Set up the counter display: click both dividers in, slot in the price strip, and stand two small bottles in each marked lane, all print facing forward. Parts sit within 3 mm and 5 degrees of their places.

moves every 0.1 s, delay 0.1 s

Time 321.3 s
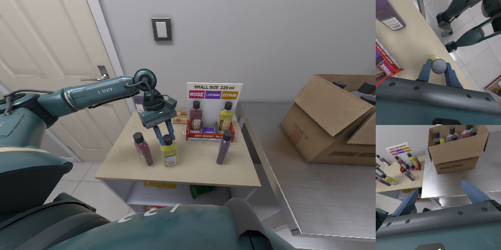C542 R623526237493559581600504506110e593542147 L479588323525591468422499437032e396547312 E520542

L509484504500489500500
L512488506500484500500
L513491508500482499500e500494501
L513493508500482499500
L512494507500482500500
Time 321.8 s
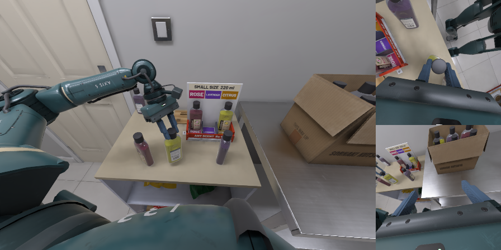C542 R623526237493559581600504506110e593542147 L484580327533591476442500418032e397544313 E520542

L513494507500482500500
L513494507500482500500
L513494508501482500500
L513494508501482500500
L513494508500482500500
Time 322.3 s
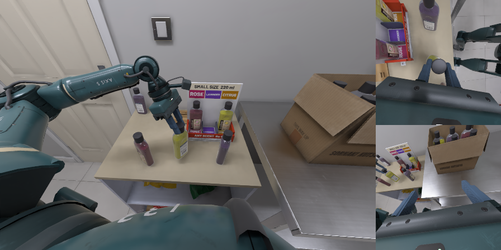C542 R623526237493559581600504506110e593542147 L491577331539591489474500404032e400543315 E520542

L514494508500482500500
L516494509500482499500
L516493510500482499500
L516493510500482500500
L518493511500482500500
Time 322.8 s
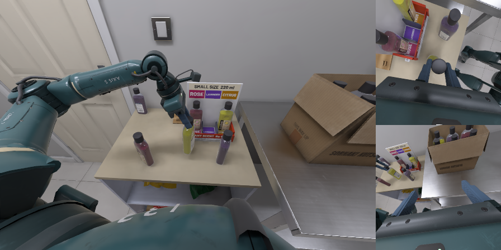C542 R623526237493559581600504506110e593542147 L500574336541591503508500400032e406541319 E520542

L520493511500482500500e519491511
L521492512500482500500
L522492513500482500500
L522493512500482500500
L520493511501482499500
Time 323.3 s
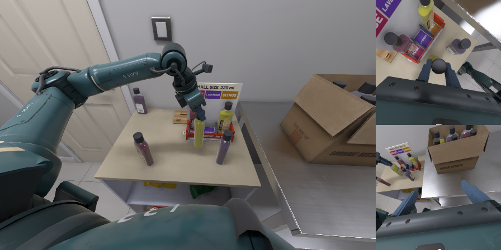C542 R623526237493559581600504506110e593542147 L511571342537592516541499409032e419537325 E520542

L517493510501482499500
L515494510500482500500
L514495509500482500500
L512496508500482500500
L511495507500482500500
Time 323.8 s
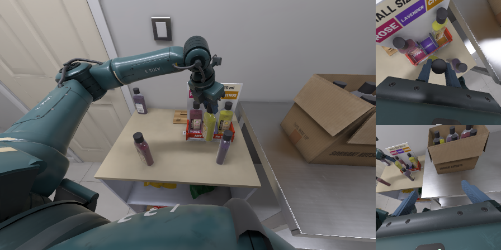C542 R623526237493559581600504506110e593542147 L520568348529591528570499429032e431533328 E520542

L510496506500482500500
L509496506500482500500
L509496506500482499500
L508497505501482500500
L507498505500482500500
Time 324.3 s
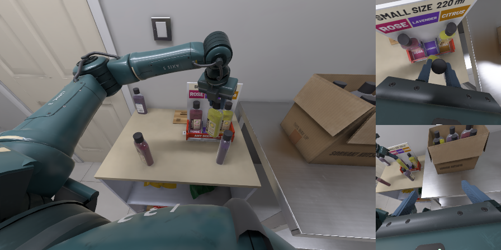C542 R623526237493559581600504506110e593542147 L526566351518591536590499457032e443530329 E520542

L508497505500483500500
L508497505500483500500
L509498505501482500500
L510499505501482500500
L511500506500482500500
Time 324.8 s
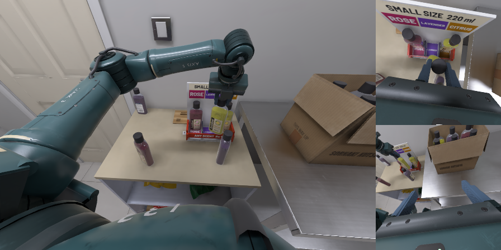C542 R623526237493559581600504506110e593542147 L530566354505591541600499490032e455528328 E520542

L513500507500482500500
L516501508500482500500
L518503508500483500500
L520506509501485499500
L519507509501488499500
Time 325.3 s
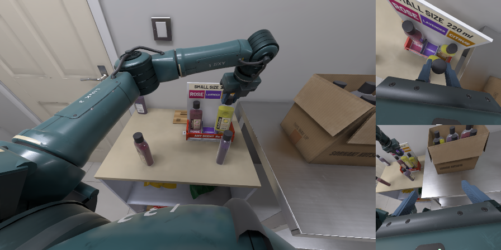C542 R623526237493559581600504506110e593542147 L537567358492592539598500521032e468528325 E520542

L512504505500494500500
hold
hold
hold
L500499500
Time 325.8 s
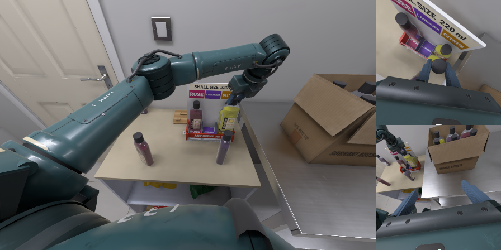C542 R623526237493559581600504506110e593542147 L543569360488591538595499532032e477529322 E520542

L500499501
L500502505500499500500
L500506508
L500517506
L500526502
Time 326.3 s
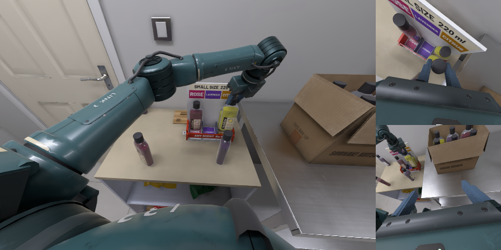C542 R623526237493559581600504506110e593542147 L543573363488592538594499533032e477531322 E520542

L500527500
L500521500
L500512500
hold
hold
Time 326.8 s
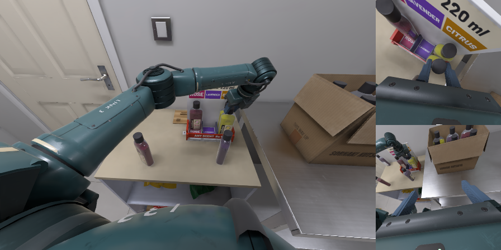C542 R623526237493559581600504506110e593542147 L543582363487592538594499533032e477536322 E520542

hold
L500501499
L501503499
L500503500
L500502500500500500513
hold
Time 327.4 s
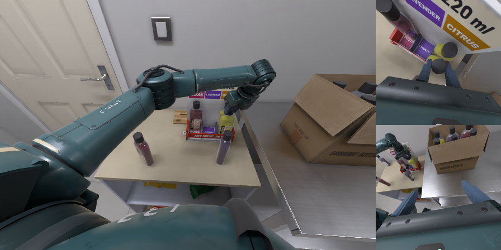C542 R623526237493559581600504506110e593542147 L543584363487591538594499533032e477536322 E520542

hold
hold
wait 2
L501488498
L500477496
L489474496
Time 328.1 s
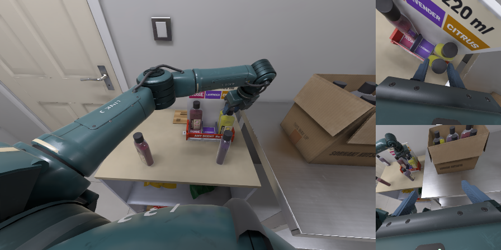C542 R623526237493559581600504506110e593542147 L543582363488592538594499533045e477535322 E520542

L476478499500499500511
L465486503500498500500
L459493504500497500500
L457498505500497501500
L457499506500498501500
